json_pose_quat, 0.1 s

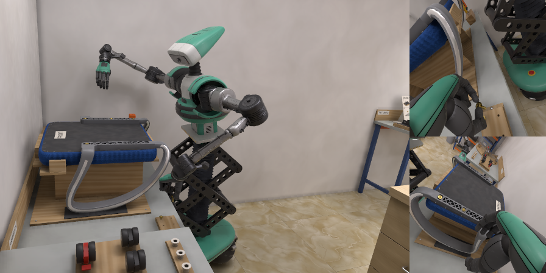R 470 -369 420, -1 0 -100, 16 99 0, 56, tips 15 12 124, 21 82 125, 4 82 125, -13 83 121, -28 84 110. L 264 419 100, 1 -1 -100, -22 97 -1, 3, tips 18 -32 106, 18 -58 108, 7 -43 71, -10 -41 63, -22 -39 57. Base. Camera 612 1533 739, -37 -88 -30, -93 35 10
{"right": {"position": [0.470, -0.369, 0.420], "rotation": [0.005, -0.082, -0.997, 0.001], "gripper": 0.056, "thumb": [0.015, 0.012, 0.124], "index": [0.021, 0.082, 0.125], "middle": [0.004, 0.082, 0.125], "ring": [-0.013, 0.083, 0.121], "little": [-0.028, 0.084, 0.110]}, "left": {"position": [0.264, 0.419, 0.100], "rotation": [0.005, -0.113, 0.994, -0.007], "gripper": 0.003, "thumb": [0.018, -0.032, 0.106], "index": [0.018, -0.058, 0.108], "middle": [0.007, -0.043, 0.071], "ring": [-0.010, -0.041, 0.063], "little": [-0.022, -0.039, 0.057]}, "base": [0.000, 0.000, 0.000]}

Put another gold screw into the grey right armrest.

{"right": {"position": [0.470, -0.369, 0.419]}, "left": {"position": [0.264, 0.413, 0.156], "rotation": [0.003, -0.105, 0.994, -0.008], "gripper": 0.002, "thumb": [0.017, -0.032, 0.106], "index": [0.018, -0.057, 0.107]}}
